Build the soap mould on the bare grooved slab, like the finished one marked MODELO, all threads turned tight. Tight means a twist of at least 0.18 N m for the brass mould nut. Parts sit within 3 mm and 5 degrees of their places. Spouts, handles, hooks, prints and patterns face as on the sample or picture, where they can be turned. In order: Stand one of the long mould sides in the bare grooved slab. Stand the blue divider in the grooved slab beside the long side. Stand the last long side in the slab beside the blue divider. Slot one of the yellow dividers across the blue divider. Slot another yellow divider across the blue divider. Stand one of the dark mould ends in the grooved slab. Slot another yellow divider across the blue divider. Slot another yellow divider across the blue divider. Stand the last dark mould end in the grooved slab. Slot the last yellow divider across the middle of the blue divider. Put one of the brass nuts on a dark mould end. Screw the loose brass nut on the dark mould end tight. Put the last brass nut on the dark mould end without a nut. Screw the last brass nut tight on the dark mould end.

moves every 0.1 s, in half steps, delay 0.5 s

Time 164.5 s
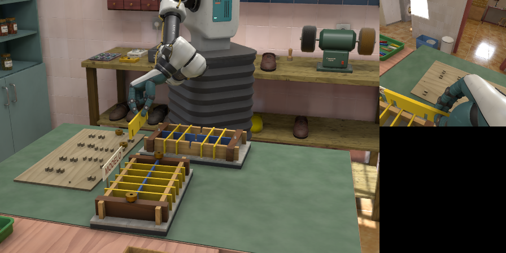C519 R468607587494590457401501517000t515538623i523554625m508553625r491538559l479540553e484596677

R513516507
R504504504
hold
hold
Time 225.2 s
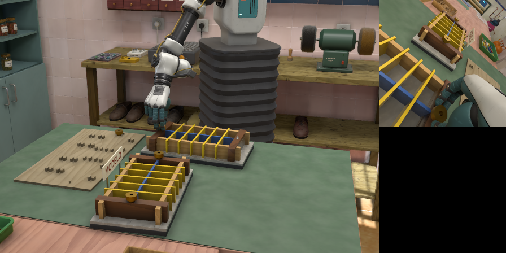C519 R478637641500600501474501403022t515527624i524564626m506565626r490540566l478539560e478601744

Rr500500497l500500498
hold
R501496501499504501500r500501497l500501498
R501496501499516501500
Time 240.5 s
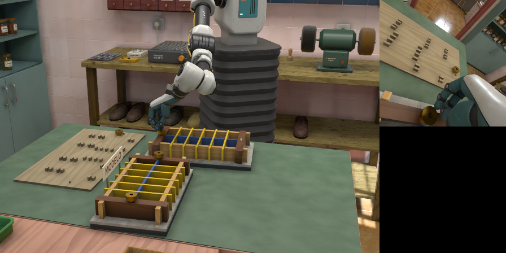C519 R478637635500600500412500548002t515545621i526564623m505560622r490540562l479540556e515579702

Rt501502500
hold
Rm501499500
Rt501501499i499499501
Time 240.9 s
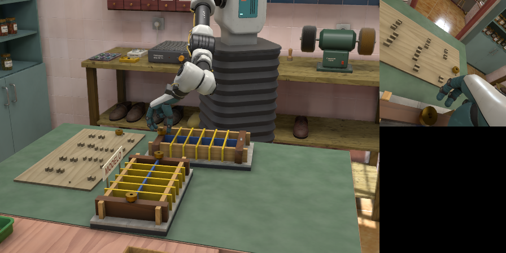C519 R478637635500600500412500548042t513517625i526575624m504574624r490540566l479539559e515579702

Rm501499500
hold
hold
R501494504
R500494506
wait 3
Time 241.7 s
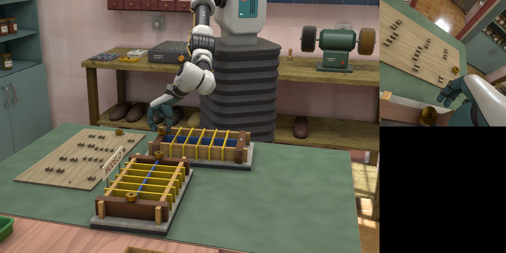C519 R478637635500600500412500548038t514520624i524573626m506573625r490540566l479539560e515579702

R503496503500494500500
R501496501500486500500
R503496500500476500500
R503494500499468501500
R503496500499462501500
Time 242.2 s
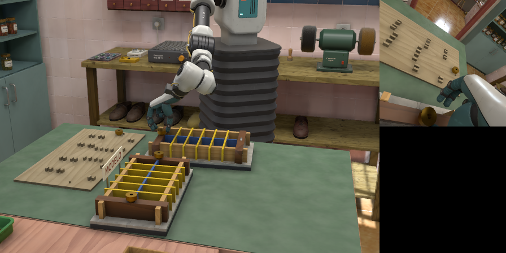C519 R478637635500600500412500548038t514520624i524573626m506573625r490540566l479539560e515579702

R503496500500460500500
R501496499500460500500
R501496499500462500500
R501496499500460500500
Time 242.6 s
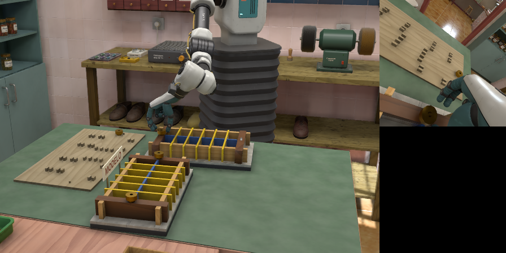C519 R478637635500600500407500537038t514520624i524573626m506573625r490540566l479539560e514583705

R503496497499460499500
R503496497499460499500
R501496499499462501500
R501496499499462501500
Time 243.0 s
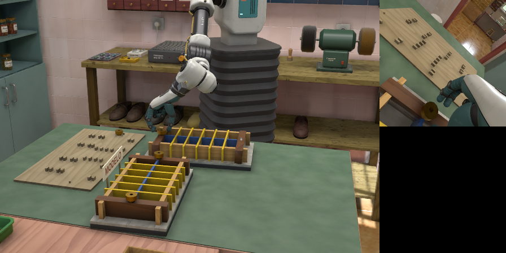C519 R478637634500600500400500509038t514520624i524573626m506573625r490540566l479539560e512591712

R501496499500462500500
R503496497500460500500
R503496497500460500500
R501496499499460499500
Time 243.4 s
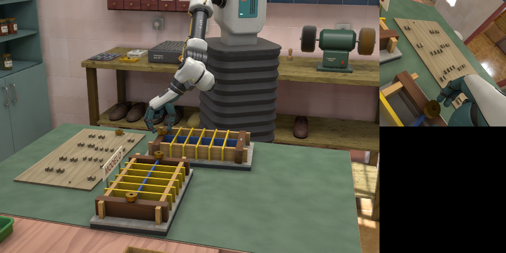C519 R478636633500600500402500480038t514520624i524573626m506573625r490540566l479539560e509596718

R501496499499462499500
R504496499500462500500
R503496497500460500500
R501496499500460500500
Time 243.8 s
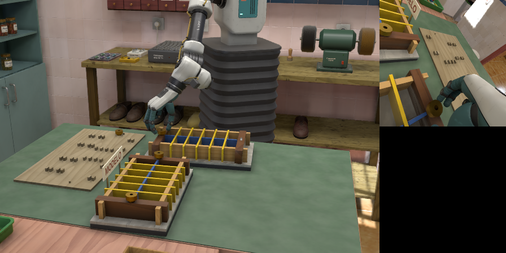C519 R478637632500600500412500453038t514520624i524573626m506573625r490540566l479539560e505600723

R501496499500462500500
R501496499499462499500
R501496499499462499500
R501496499499462501500
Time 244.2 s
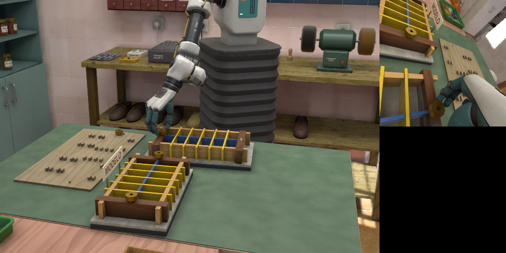C519 R479636631500600500429500430038t514520624i524573626m506573625r490540566l479539560e499602728

R503496497499464501500
R504496499499472499500
R503496500499482499500
R501496501500492500500
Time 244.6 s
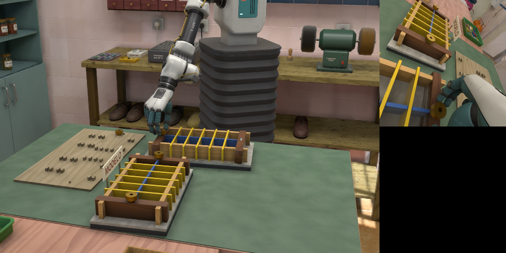C519 R479637630500600500451500413038t514520624i524573626m506573625r490540566l479539560e493602731

hold
hold
R501498501500500500500
hold
